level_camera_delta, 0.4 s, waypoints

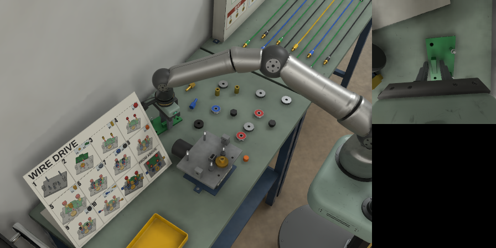R -84 1226 1001, 0 100 0, -62 0 78, 28. Base. Camera 1249, -1 78 63, 100 1 0

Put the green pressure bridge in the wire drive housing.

R500500500500500500472 B500500500
